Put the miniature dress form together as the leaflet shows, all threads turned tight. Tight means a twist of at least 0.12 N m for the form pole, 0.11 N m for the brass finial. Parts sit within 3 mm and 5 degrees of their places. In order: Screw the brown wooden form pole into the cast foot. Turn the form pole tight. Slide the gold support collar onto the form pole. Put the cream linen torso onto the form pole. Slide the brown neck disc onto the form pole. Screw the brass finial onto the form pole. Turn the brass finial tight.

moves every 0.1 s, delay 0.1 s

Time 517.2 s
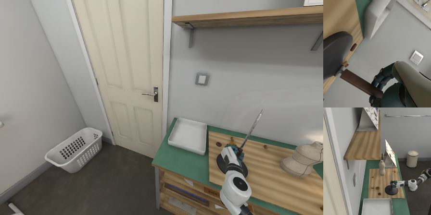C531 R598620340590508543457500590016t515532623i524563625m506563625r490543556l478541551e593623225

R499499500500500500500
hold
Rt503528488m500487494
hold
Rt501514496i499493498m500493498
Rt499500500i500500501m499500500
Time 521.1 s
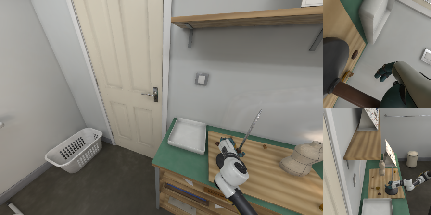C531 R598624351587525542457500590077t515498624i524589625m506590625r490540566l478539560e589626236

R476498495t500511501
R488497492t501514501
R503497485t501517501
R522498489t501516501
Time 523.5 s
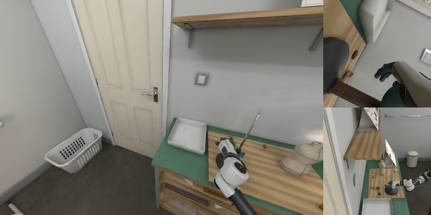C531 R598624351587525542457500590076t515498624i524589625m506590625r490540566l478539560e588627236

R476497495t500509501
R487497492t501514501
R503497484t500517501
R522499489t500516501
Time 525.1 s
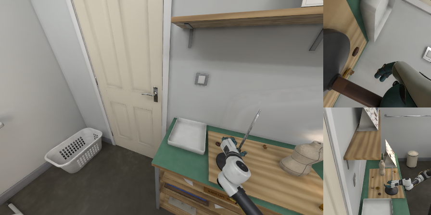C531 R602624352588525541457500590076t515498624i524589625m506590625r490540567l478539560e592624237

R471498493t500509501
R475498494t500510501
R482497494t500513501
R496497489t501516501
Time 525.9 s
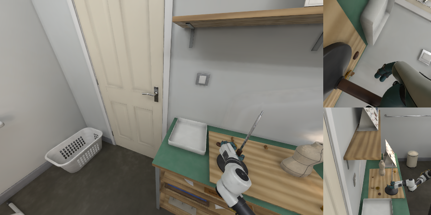C531 R600623345588525541457500590062t515512624i524589625m506590625r490541566l478539560e591625231

R501499522t500492500
R486498512
R480497501t500500501
R476498495t500504501
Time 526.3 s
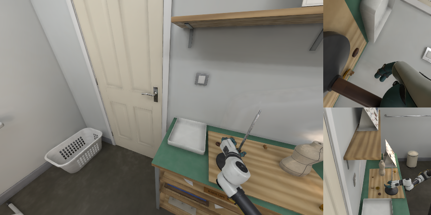C531 R602624352588525541457500590074t515500624i524589625m506590625r490541566l478539560e591625237

R472498494t499507501
R475498494t500509501
R481497494t501513501
R496498488t501516501
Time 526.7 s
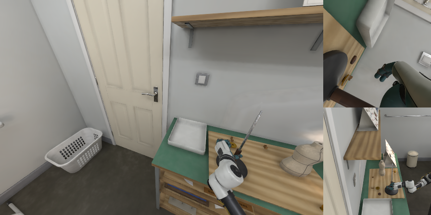C531 R593624348588525541457500590080t515495624i524589625m506590625r490541566l478539560e580632235

R510499482t500516501
R516499480t500513500
R513498484t500502500i500494500m501494500
R506497490t500495500i500488500m501488500
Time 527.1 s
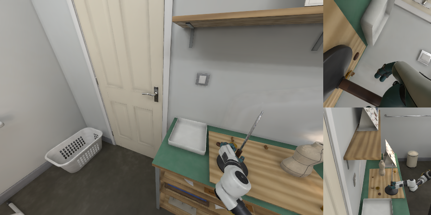C531 R597624341588525541457500590063t515512624i524589625m506590625r490541566l478539560e589626228

R501496495t500498500i500494500m500492500
R499496498t500511499m500498499r500500499l501500499
Rt500504500i500497500m500497500r500500501l501500500
Rt500504500
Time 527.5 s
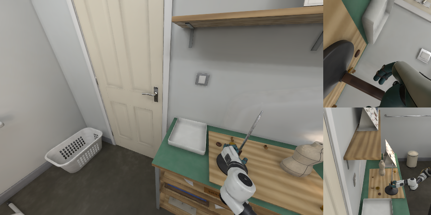C531 R598623340588525541457500590053t515514624i524581625m506581625r490541565l479539559e596620227

R499499500t500506500m500496500r500499500
Rt501521497i499491499m499491498r500500497l500500498
Rt500501500i500498500m500499500r500500499l499500500
Rt500506499i500494499m500494499r500500499l500500499
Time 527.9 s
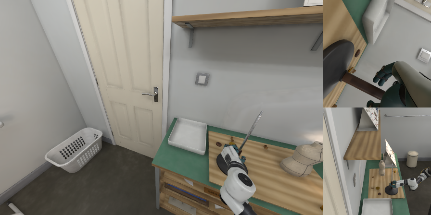C531 R598623340588525541457500591033t515526623i523574625m506574624r490540565l479539559e596620227

R499499501500499499500t499494501i501500500m500499501r500500502l500500501
Rt500505500i500498500m500498500r500500501
Rt500501501i500497501m500497501
Rt500503500m500496500
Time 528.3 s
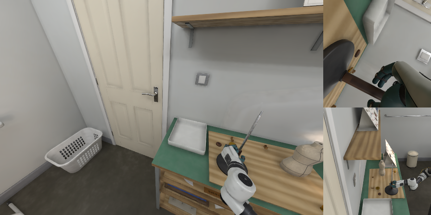C531 R598623340588524542457500590032t515525624i524572625m506572625r490540566l479539559e596620227

Rt500503500i500495500m500496500
Rt500504500i500494500m500495500
Ri500494500m500496500
Rt500503500i500495500m500496500
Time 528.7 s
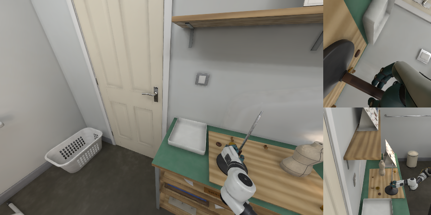C531 R598623340588524542457501590023t515528624i524566626m506567625r490540566l479539559e596620227

Rt500504500i500499499m500495500
Ri500500499m500495500
Rt500504499i499495499m500498499
Rt501517494i498488497m500492496r500500498l500500498
Rt503529488i497482495m499486493r500500497l501500497
Rt504532485i497481493m499484492
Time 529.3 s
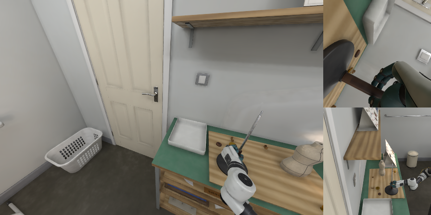C531 R598623340588524542457501590018t515531624i524564626m506564625r490540565l478539559e596620227

Ri498480493m499484493r500500497l501501497
Rr500500497
R498498500501504500500t504531486l500500498
R498499501501511500500m499484492r500500497l500500498
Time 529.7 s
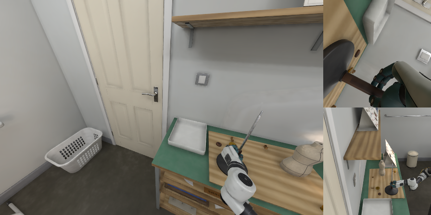C531 R598623340588524542457500590016t516533624i525563626m506563625r490540561l479540555e597620227

R498499502500516500500
R498499502499517500500r500501497l500501498
R498499502499517499500
R498499502500517499500
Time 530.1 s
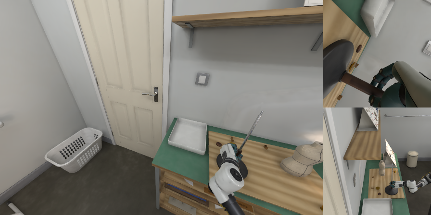C531 R598623340594524525474500597015t516532624i525563626m506563625r490540559l479540553e579633233

R498499502500517500500r499501499l500501498
R498499502500517500500
R499499502500517500500
R499499502500517500500r500501499
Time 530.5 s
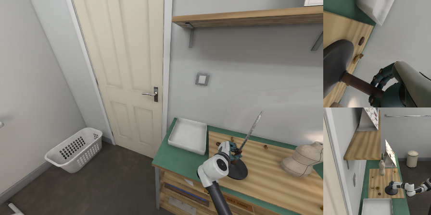C531 R598623340597524502498500600015t516532624i525563626m506563625r490541557l478541551e563638244

R499499502500517500500
R499499502500517500500
R499499502500517500500
R500499502500517500500
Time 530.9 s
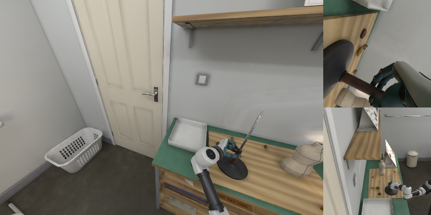C531 R598623341595524478522500597015t516532624i525563626m506563625r490542556l478541551e555638256

R500499502500517500500
R500499502500517500500
R500499501500514500500
R499499500
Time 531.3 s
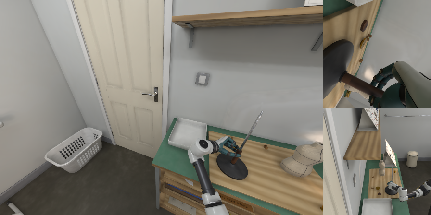C531 R598623341587524456545499589015t516532624i525563626m506563625r490542556l478541551e552634267

hold
hold
Rt502517495i497490497m500492497
Rt500499500i500499500m500499500
Rt500498500i500502500m500502500
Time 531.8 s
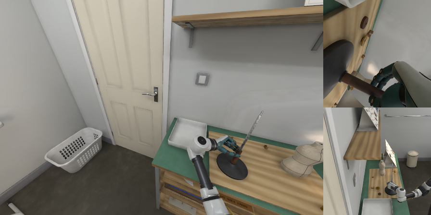C531 R598623341584524451551499586016t515532624i525563626m507563625r490542556l478541551e551633270

R499498499t500496500i501504500m500504500
Rt500494499i500506499m500506499r500499502l500499501
Rt500494500i499505499m500506499r500497503l501498505
R500498499500500500500t500497500i499503500m500502500r500499506l500499504
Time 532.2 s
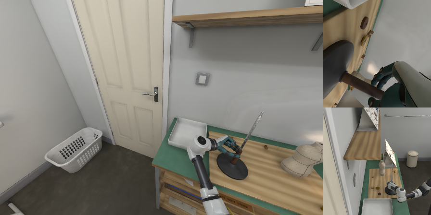C531 R598623341584524451551500586027t515527624i525568625m507568625r490541557l478541551e551633270

Ri499500500r500499504l500499503
R498498499500498500500t500492500i499508500m500507500r500500503l500499505
R496496498500495500500m500508500r500500502l501499504
R493495497500491500500i500507500r500500502l501500504
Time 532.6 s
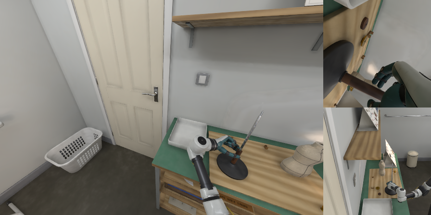C531 R598623341585524452549500587037t515521624i524573625m507573625r490540562l478539557e551633269

R491494496500487500500i500502500r500500502
R489493496500484500500r500500502
R489492495500483500500r500500502
R489492495500483500500
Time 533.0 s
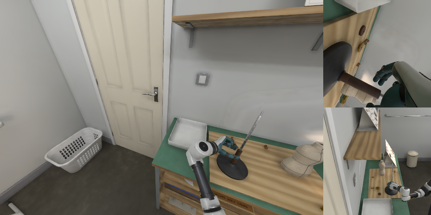C531 R595621341591524467534500594046t515517624i524577625m507577625r490540564l479539560e550636262

R489492496500483500500
R489492496500482499500
R490492495500482499500
R491493495500485500500
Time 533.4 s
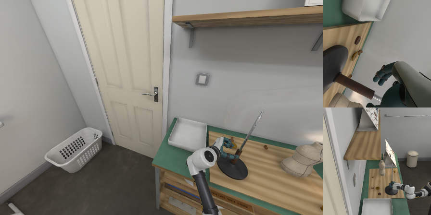C531 R590618340597524493507500600046t515516624i524577625m507578625r490540566l479539560e550639252

R493494497500489500500
R495496498500493500500
hold
hold
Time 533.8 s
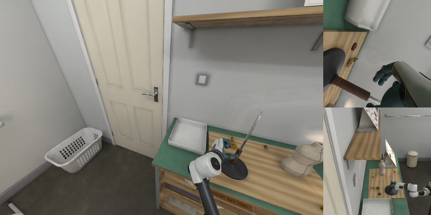C531 R588617340597524507492500600046t515516624i524577625m507578625r490540566l479539560e551640245

hold
hold
hold
R500498499
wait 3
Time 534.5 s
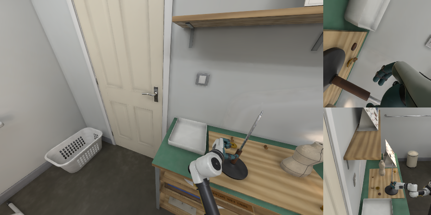C531 R588617340597524507492500600046t515516624i524577625m507578625r490540566l479539560e552640245

Rt500499501i500501501m500499500
Rt500493502i498508502m499490497
Rt500483501i495518501m498475480
Rt500477499i493521499m499469461
Rt500478498i494520497m501478456
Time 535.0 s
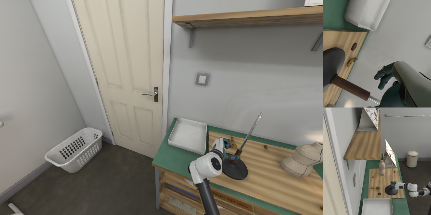C531 R588617340597524507492500600054t515506626i521590627m505559614r490540566l479539560e552640245

Ri496512497m501490473
hold
Rm500499495
hold
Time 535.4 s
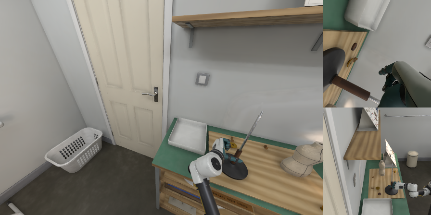C531 R588617340597524507492500600071t515488623i516605624m506543579r490540566l479539560e552640245

R499499501502501501500
R498500504504502504500
R497501510507504509500t500501500i500499500
R497501517512506514500
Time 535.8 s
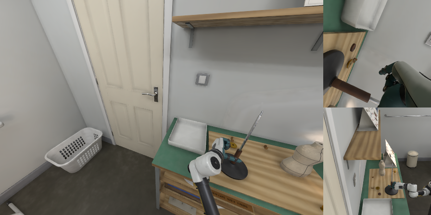C531 R588617341596527506494497600072t515488623i516606624m506543575r490540566l479539560e551640246

R496500522516508518500t500502501i500498501
R496498525517509519500
R497495527518509519500t500503501i499497501
R498491529519509518500
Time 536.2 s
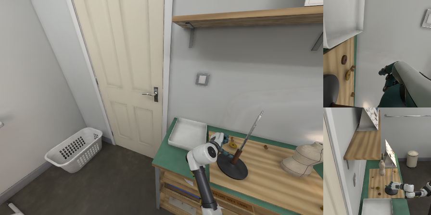C531 R587619350587550504510475596069t515489623i516604624m506543575r490540566l479539560e549638256

R500486530520509517500t500507501i500496501
R503482531520508516500t500502501
R507478532521508516500t500503501i500496501
R511473532522507515500t500508502i500490502m500500498r500500499l500500498
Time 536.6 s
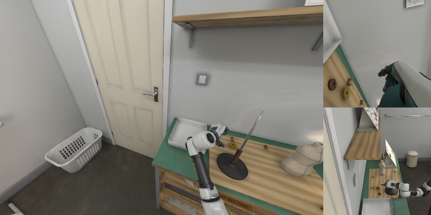C531 R587614364573567510530455584062t515494625i515600625m506543575r490540566l479539560e549633269

R514469531522507514500t500504501i500495501m500500499r500501500l500500499
R517469528522507513500t500516502i500485502m500500498r500501498l500500498
R519473524521508515500t500498498i500502498m500500501r500500501l500500501
R520481517520510516500i500503498
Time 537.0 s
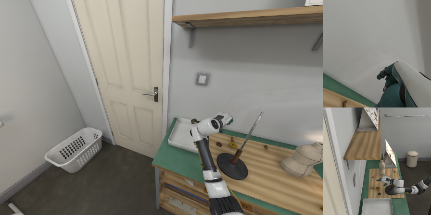C531 R593603377560576526549440563047t515504627i515588627m506543573r490541565l479539558e554625281

R519489511518512517500t500493498i500506498
R518497506516513518500t500499500i500499500
R517503502515514519500t500511501i500488501m500500498r500500498l500500499
R515509499514514519500t500504500i500496500m500501500r499500500l501500500
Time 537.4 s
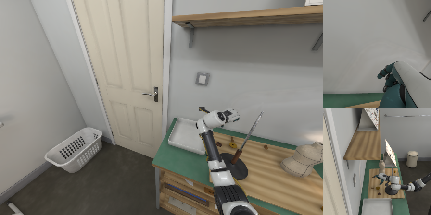C531 R601601382545582536573443537053t515499625i515592626m506543574r490540566l478539559e559619288

R514514495512516518500t500512500i500489500m500500498r500500498l501500498
R513518491511518518500t500498500i500500499m500500501r500500501l500500501
R511521488510519517500t500509500i501490500m500500499r500500499l500500499
R510524486509520517500t500497499i500506499m500500501r500500501l500500501
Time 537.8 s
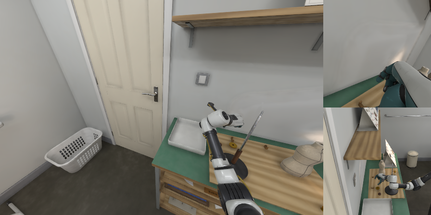C531 R606608381532585542592461509041t515507625i515583626m506543573r490540565l479539559e562617289

R510526484508521516500t500499499i500505500m500500501r500500501
R510527482508522514500
R510528482507523513500
R510528482507524512500
